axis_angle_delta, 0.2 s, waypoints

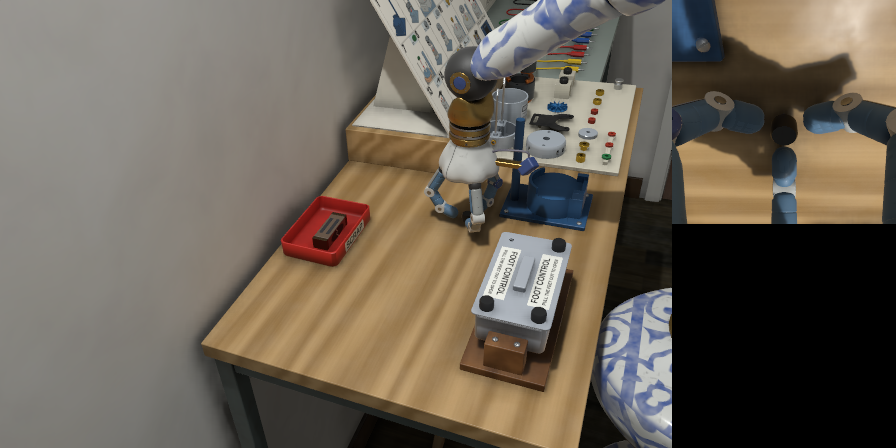R 451 -84 13, 0 0 -100, 51 86 0, 30, tips 0 -23 132, 20 12 133, -20 12 132. Base. Camera 235 748 638, 39 -71 -59, -90 -42 -10

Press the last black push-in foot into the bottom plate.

rotation: -0.45 0.29 -0.84 0.4; gripper: 1.7; thumb: 0.0 0.7 0.0; index: -0.7 -0.4 0.0; middle: 0.6 -0.3 0.0
base: 0.0 0.0 0.0
